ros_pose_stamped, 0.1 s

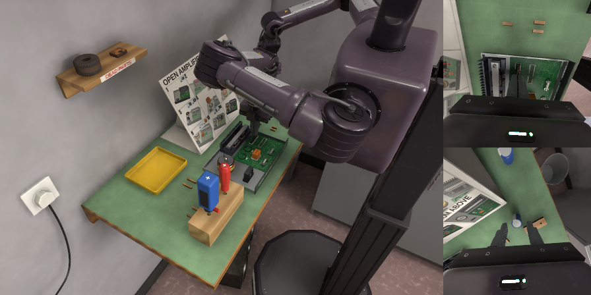R 452 -337 63, 0 0 -100, -47 -88 0, 41. L 376 -81 54, 0 0 -100, -100 1 0, 1. Base. Camera 33 731 804, 37 -62 -69, -86 -51 -1
right_pose: {position: {x: 0.4515, y: -0.3366, z: 0.0634}, orientation: {x: 0.971, y: -0.241, z: 0.000, w: 0.001}}
right_gripper: {position: 0.0411}
left_pose: {position: {x: 0.3764, y: -0.0815, z: 0.0537}, orientation: {x: -0.703, y: 0.711, z: 0.000, w: 0.000}}
left_gripper: {position: 0.0007}
base: {forward: 0.0000, left: 0.0000, turn_left: 0.000}

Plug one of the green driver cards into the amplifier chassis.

right_pose: {position: {x: 0.4515, y: -0.3367, z: 0.0634}, orientation: {x: 0.971, y: -0.241, z: 0.000, w: 0.001}}
left_pose: {position: {x: 0.3768, y: -0.0814, z: 0.0493}, orientation: {x: -0.703, y: 0.711, z: 0.000, w: 0.000}}
left_gripper: {position: 0.0000}
base: {forward: -0.0001, left: -0.0001, turn_left: 0.000}
